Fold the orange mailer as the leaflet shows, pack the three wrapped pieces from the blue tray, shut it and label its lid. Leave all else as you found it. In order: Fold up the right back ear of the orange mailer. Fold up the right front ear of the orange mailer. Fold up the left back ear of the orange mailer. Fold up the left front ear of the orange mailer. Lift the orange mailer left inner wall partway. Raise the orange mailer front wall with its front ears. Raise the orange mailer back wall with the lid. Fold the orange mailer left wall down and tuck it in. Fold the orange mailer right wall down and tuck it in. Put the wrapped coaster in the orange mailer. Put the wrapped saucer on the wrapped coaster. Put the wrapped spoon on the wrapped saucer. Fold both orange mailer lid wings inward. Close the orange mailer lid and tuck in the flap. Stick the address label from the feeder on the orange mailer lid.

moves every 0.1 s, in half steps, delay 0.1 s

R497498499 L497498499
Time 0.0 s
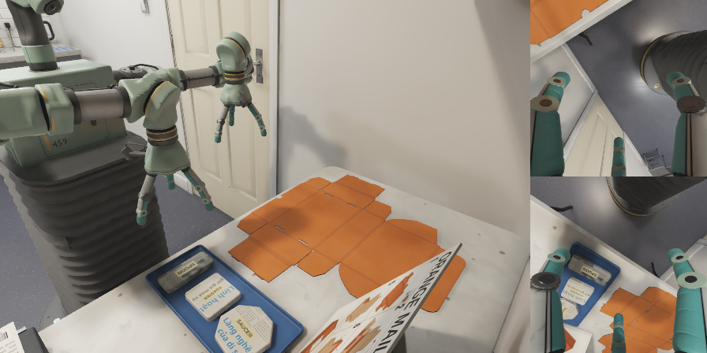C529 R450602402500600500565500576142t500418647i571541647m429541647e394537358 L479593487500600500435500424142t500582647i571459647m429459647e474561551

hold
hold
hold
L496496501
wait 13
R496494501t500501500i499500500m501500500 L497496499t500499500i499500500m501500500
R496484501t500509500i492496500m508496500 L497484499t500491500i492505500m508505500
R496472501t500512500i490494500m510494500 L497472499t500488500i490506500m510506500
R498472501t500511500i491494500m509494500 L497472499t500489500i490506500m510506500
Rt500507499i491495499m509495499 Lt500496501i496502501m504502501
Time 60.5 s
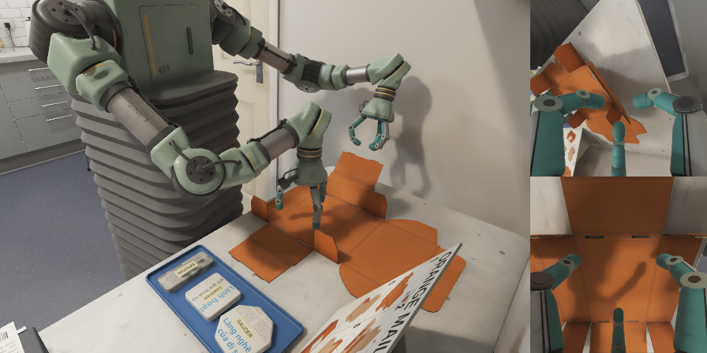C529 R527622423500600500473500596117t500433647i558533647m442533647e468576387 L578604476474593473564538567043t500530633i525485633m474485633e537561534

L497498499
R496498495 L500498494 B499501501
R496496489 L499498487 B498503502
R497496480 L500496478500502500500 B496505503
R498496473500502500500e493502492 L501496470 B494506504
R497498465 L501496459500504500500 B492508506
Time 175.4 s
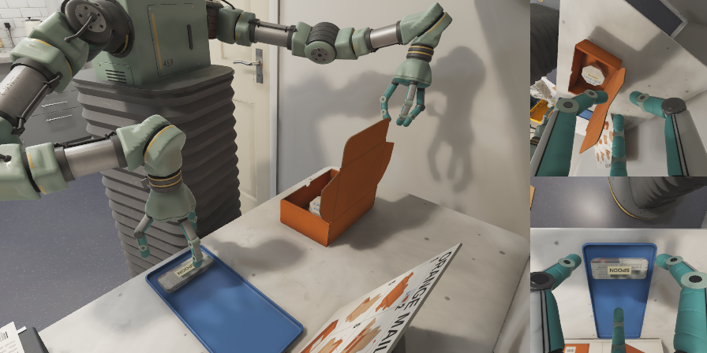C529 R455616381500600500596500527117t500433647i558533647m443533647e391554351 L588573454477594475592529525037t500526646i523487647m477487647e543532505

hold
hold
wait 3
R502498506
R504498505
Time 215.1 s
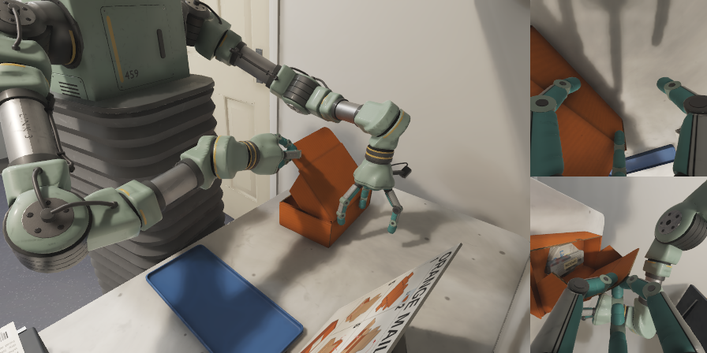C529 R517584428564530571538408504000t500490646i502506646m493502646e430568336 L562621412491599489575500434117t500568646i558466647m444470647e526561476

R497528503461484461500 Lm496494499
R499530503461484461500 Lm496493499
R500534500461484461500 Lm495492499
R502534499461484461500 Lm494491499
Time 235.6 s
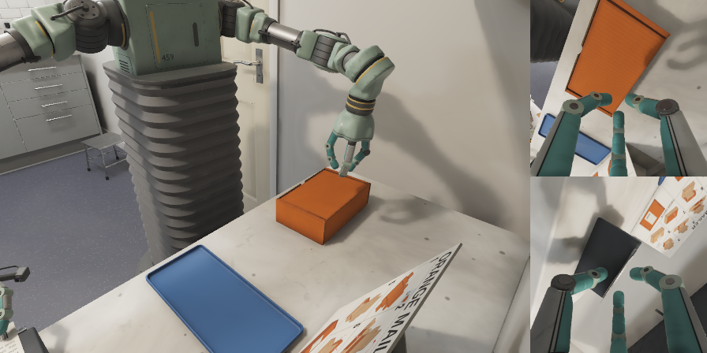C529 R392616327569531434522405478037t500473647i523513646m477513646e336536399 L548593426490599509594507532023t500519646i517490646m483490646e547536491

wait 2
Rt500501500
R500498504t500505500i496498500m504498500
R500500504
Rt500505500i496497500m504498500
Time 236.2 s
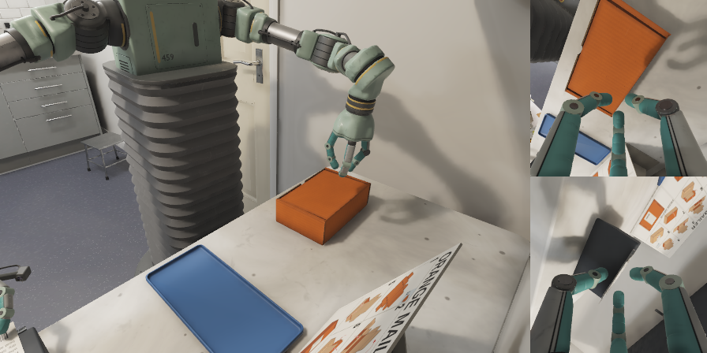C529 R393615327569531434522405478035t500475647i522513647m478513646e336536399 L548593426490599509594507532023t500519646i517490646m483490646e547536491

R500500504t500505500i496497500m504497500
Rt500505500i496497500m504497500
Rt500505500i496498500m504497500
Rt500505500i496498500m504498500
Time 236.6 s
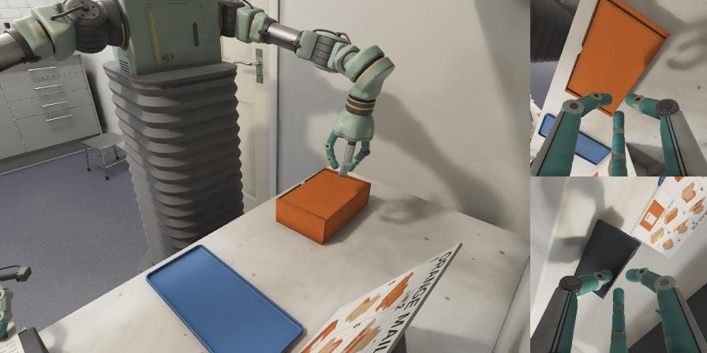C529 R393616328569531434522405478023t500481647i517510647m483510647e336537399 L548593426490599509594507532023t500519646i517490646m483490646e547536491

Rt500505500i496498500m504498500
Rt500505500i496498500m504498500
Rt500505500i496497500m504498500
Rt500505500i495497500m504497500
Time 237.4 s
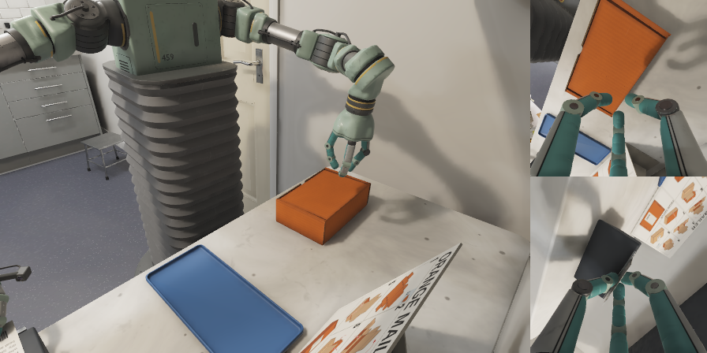C529 R392616328569531434522405478004t500491648i509506648m491506648e336537399 L548593426490599509594507532023t500519646i517490646m483490646e547536491

Rt500509495i490493493m510493493
R503494501t500515491i484489488m516489488
R501482502t500518489i480487485m520487485
R501466502
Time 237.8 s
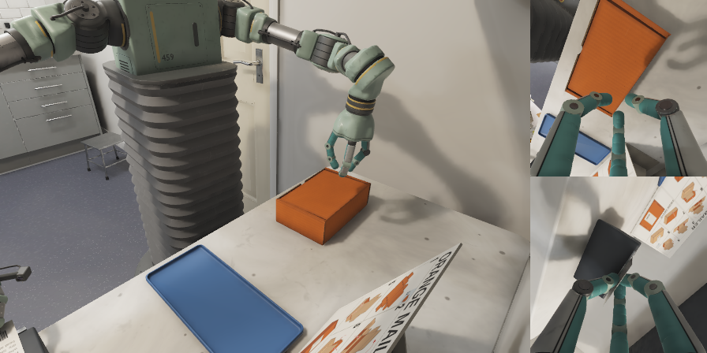C529 R393616328569531434522405478000t500493647i506506647m494506646e336537399 L548593426490599509594507532023t500519646i517490646m483490646e547536491

R500446504
R498424507
R505398513m518490487
R517400528
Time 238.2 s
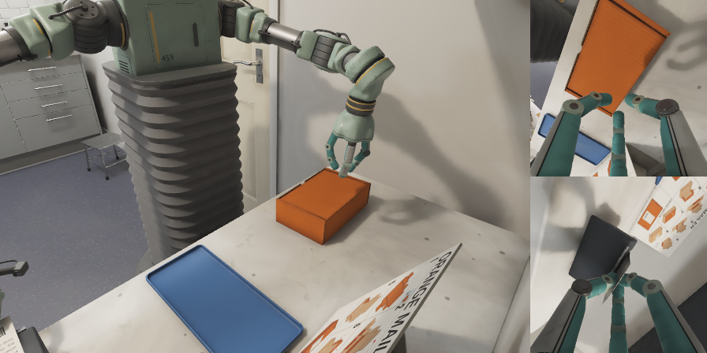C529 R393610327569531434522405478000t500491647i505503646m495503645e333532400 L548593425490599510594507532023t500519646i517490646m483490646e547536491

R550420551
R585448575499498498500
R612474596
R627486605 L499498503
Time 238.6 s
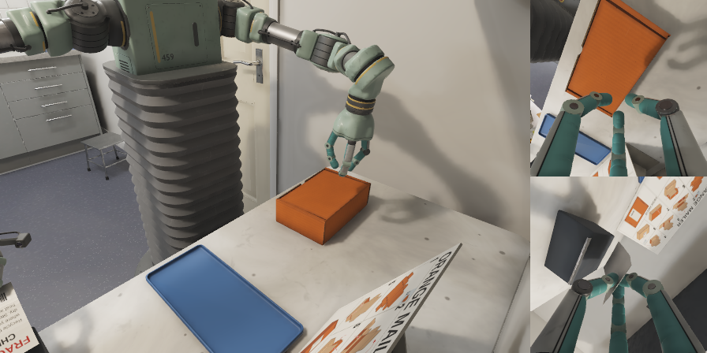C529 R398598333568531434522405478000t500492647i505503646m495503645e327524404 L548593426490599509594507532023t500519646i517490646m483490646e547536491

R631492610
R631494612e546536465
R631496612499498503500e561548459
R631498612
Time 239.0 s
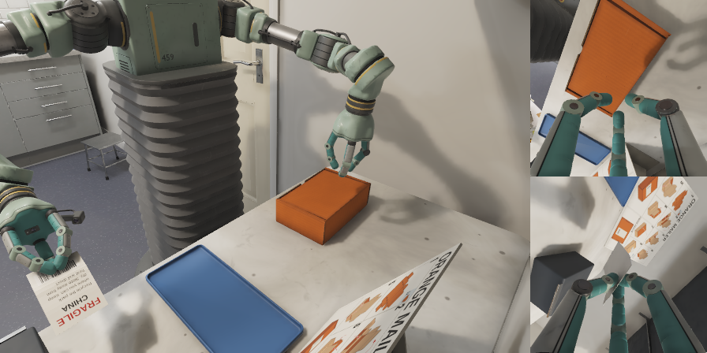C529 R418596349569530434521405478000t500492647i505503646m495503645e330528402 L548593426490599509594507532023t500519646i517490646m483490646e547536491

R631498612499496503500
R631498612
R631498612
R633498612
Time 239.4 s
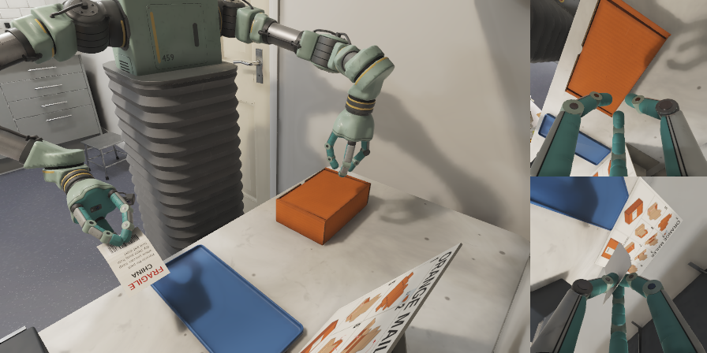C529 R438596365570530435522405479000t500492647i505503646m495503645e341537395 L548593426490599509594507532023t500519646i517490646m483490646e547537491

R631500612e640592469
R631500612e653592480
R631500612
R633502612
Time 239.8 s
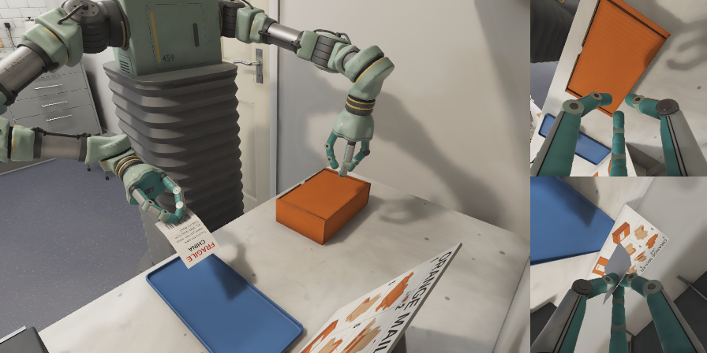C529 R459597382570531436522405479000t500492647i505503646m495503645e361551390 L548593426490599509594507532023t500519646i517490646m483490646e547537491

R631504612
R631504612500498500500
R631504612
R631504612e664562559
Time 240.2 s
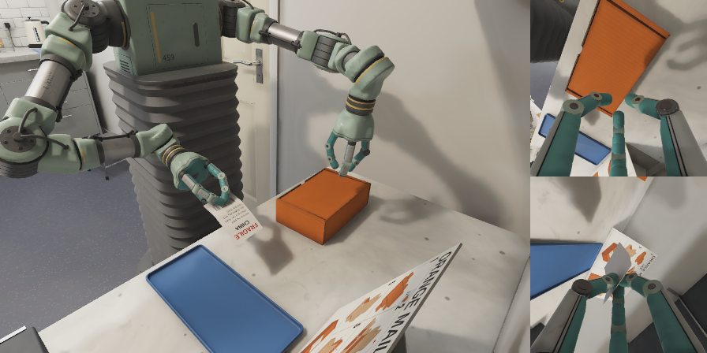C529 R479598398570531436523405479000t500492647i505503646m495503645e386565392 L548593426490599509594507532023t500519646i517490646m483490646e547536491

R631504612e662552568
R631506612e656542577
R631506612e649534586
R631504610500498500500e641526593
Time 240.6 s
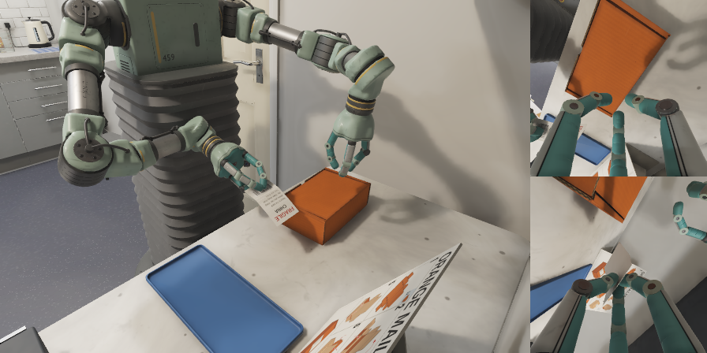C529 R500599415571531436523405480000t500492647i505503646m495503645e411575402 L548593426490599509594507532023t500519646i517490646m483490646e547536491

R628504609e634518598
R625504606e623510601
R607502594e604502591
R585500575
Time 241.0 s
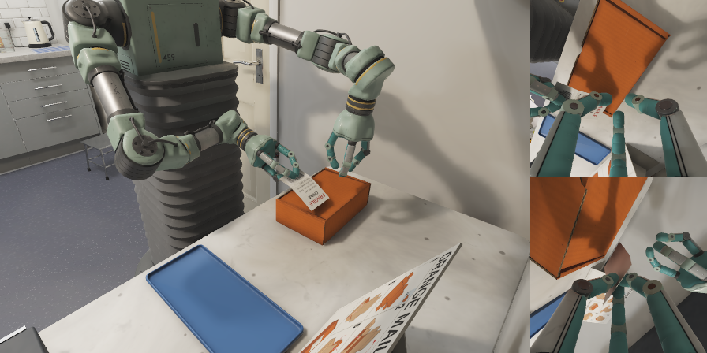C529 R520600431571530436523405480000t500492647i505503646m495503645e432578417 L548593426489599509594507532023t500519646i517490646m483490646e547537491

R553498548
hold
hold
hold
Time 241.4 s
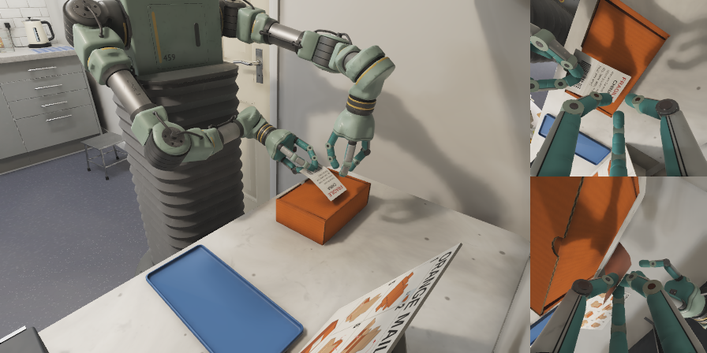C529 R532601440571531436523405480000t500492647i505503646m495503645e442578427 L549593426489599509594507532023t500519646i517490646m483490646e547536491

hold
hold
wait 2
R496498500
R495498498
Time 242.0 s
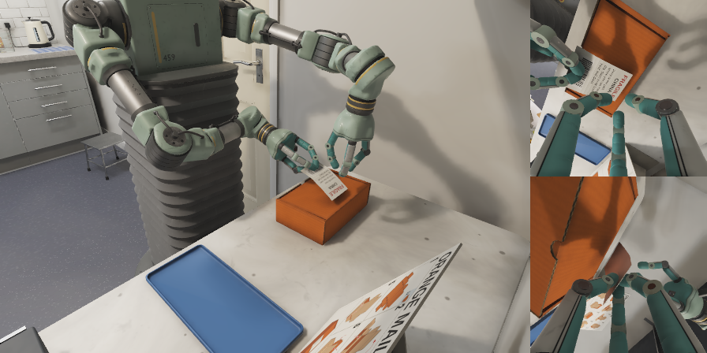C529 R532601441571531437523405480000t500492647i505503646m495503645e442578427 L548593426489599509594507532023t500519646i517490646m483490646e547536491

hold
hold
R496498500
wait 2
R497514499500498500500
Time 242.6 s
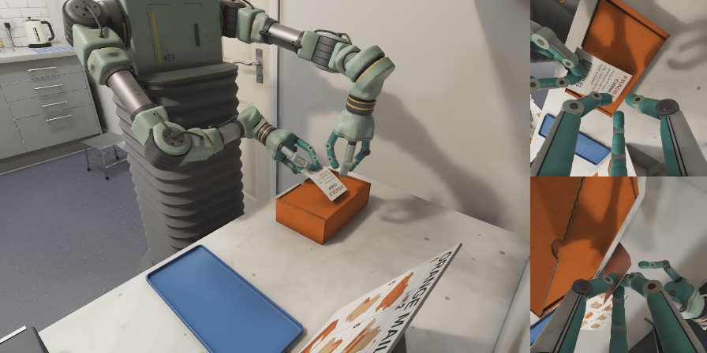C529 R532601440571531437523405480000t500492647i505503646m495503645e442578427 L548593426489599509594507532023t500519646i517490646m483490646e547536491

R499528498
R496540500503498503500
R493540505507498506500
R488534507510498509500
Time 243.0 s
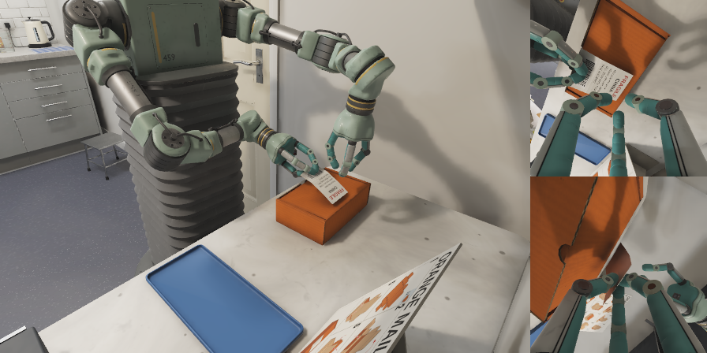C529 R532604440571531437523405480000t500492647i505503646m495503645e441580427 L548593426489599509594507532023t500519646i517490646m483490646e547536491

R488528509511500513500 L496500501
R490520506512500515500 L490520506
R493512505513500516500 L484544513
R496504501515500516500 L477566518
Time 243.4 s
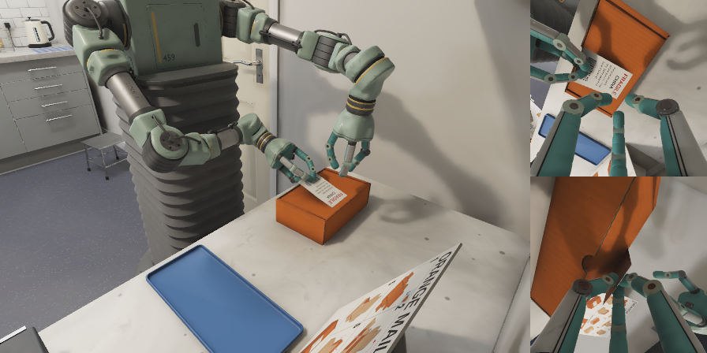C529 R531610441570538439529408475000t500492647i505503646m495503645e440581428 L548594426489599509594507532023t500519646i517490646m483490646e547537491

R498502501515500516500 L476576520500498500500
R498500501515500516500 L477574518
R497500499512500515500 L480568516
R498498501509500512500 L485556512
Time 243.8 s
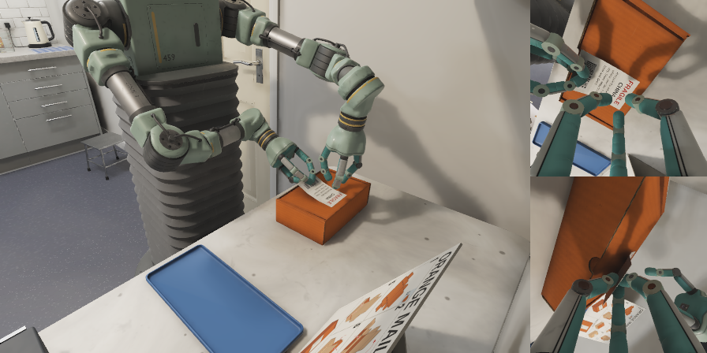C529 R530612441566549443537413468000t500492647i505503646m495503645e441580427 L545605429489599509594507533023t500519646i517490646m483490646e546544494

L490542508
R498498501503500503500 L495534504
L496528501
hold
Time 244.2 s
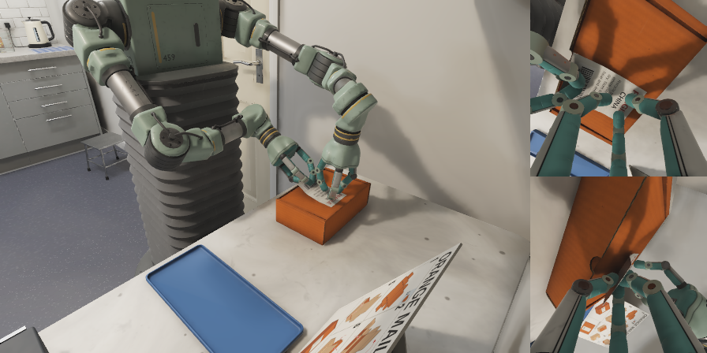C529 R530612441563554445541416465000t500492647i505503646m495503645e442579426 L544613430489599509594507533023t500519646i517490646m483490646e545549495

L496512501
Lt500501501
hold
Lt500502502
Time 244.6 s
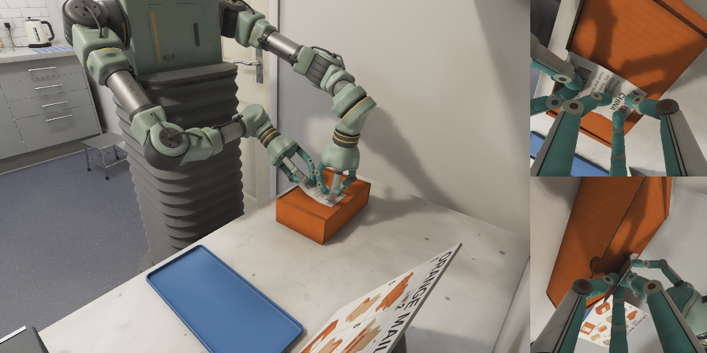C529 R530612441563554445541416464000t500492647i505503646m495503646e441579426 L544614430490599508594507533022t500518645i517490646m484490646e544550495

Lm498501501
Rt500514492i486492490m514492490 Lt500503502
R497496499t500505498i495497497m505497497 Lm498501502
R497494499t500499500i501500500m499500500 Lt500504502m497501502
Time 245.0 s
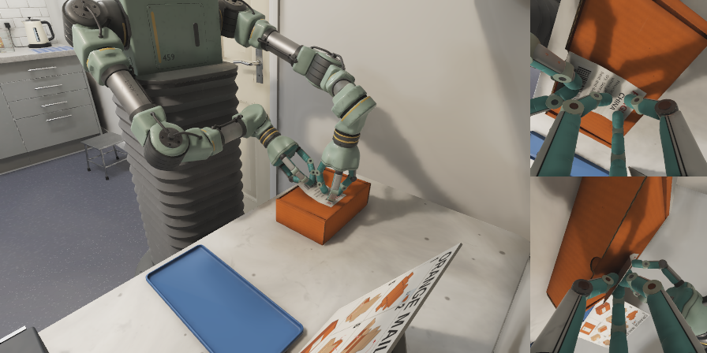C529 R530612441563554445541416464000t500492647i505503646m495503646e441579426 L544614430490599509594507533021t500518646i517490646m484490646e544550495

Rt500498500i502501500m498501500
Rt500497500i502502500m498501500 Lt500504502
Rt500496500i503502500m497502500 Lt500505502
Rt500490499i508505500m492505500 Lt500505503m496501502
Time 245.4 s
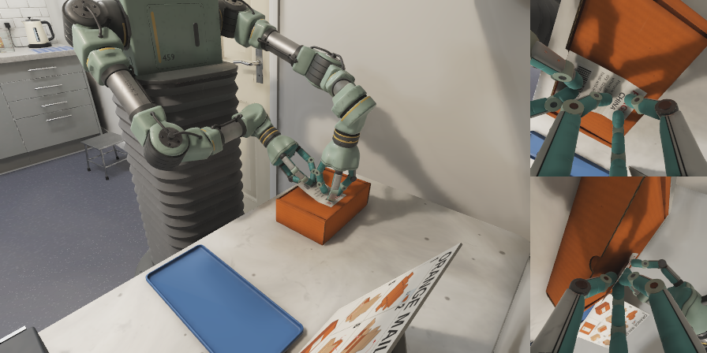C529 R530612441563554445541416464004t500488648i508505646m492504646e442579426 L544614430490599508594507533021t500518646i517490646m484490646e544550495

Rt500491498
R496498501t500493498
Ri503502501m497502501 Lt500506502m495501501
hold
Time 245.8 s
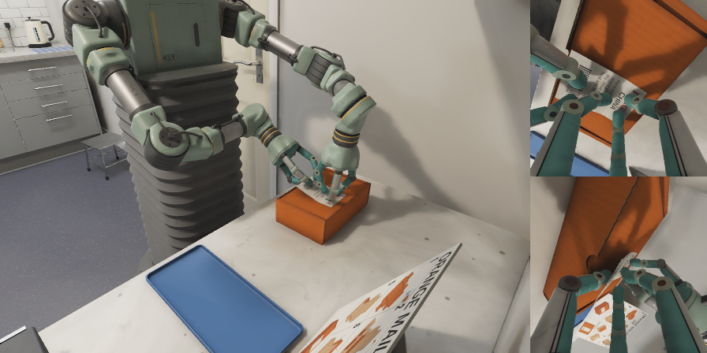C529 R531611441564554445541416464020t500480646i515509646m485508646e442578426 L544614430490599509594507533021t500518646i517490646m484490647e544550495

R493498505
R493496505 Lt500506503
R493494505t500498500 Lm494500502
R495492504t500499500 Lt500507503
hold
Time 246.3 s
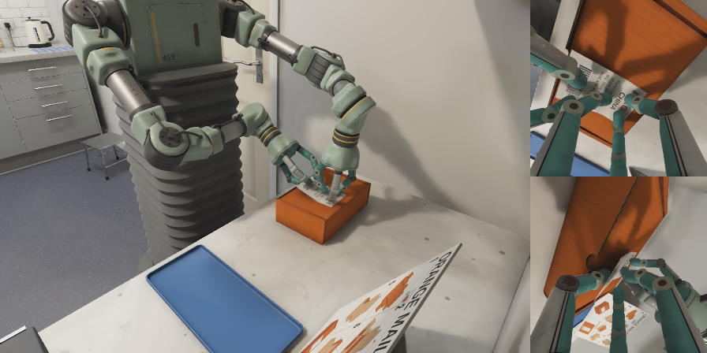C529 R531611441563554445541416464023t500478646i516509647m484509647e442578426 L544614430490599509594507533021t500518646i517490646m484491646e544550495

Rt500502500
hold
Rt500503500 Lt500508503m494499502
hold
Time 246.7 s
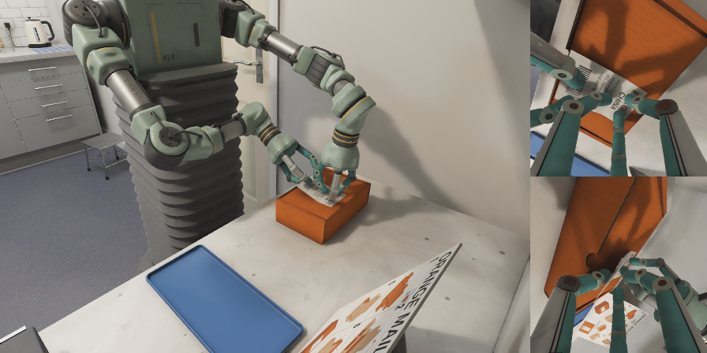C529 R530610441563554445541416464022t500479646i516509647m484509647e442578426 L544614430490599509594507533022t500519646i517490646m484491646e544550495

Rt500502500
hold
R496498501 Lt500508503m494498502
R495498504t500501500
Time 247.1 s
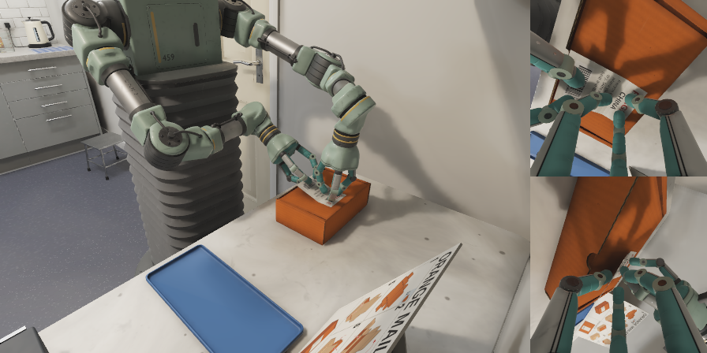C529 R530610441563554445541416464021t500481647i516509647m484509647e442578426 L544614430490599509594507533022t500519646i517490646m483491646e544550495

R491498505
R488498509e500496496
R485498512 Lt500509503m494497502
R484496513
